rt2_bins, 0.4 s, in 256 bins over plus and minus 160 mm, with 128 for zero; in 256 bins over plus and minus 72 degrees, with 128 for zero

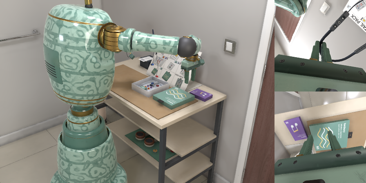R 509 -322 151, 0 -1 -100, -100 -6 0, 43. L 443 -77 343, 79 -59 18, 61 69 -39, 7. Base. Camera -641 -1323 844, 55 70 -45, 79 -62 -1

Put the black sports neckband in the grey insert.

0 128 128 128 128 128 128 155 125 130 126 128 123 126 243 128 128 128
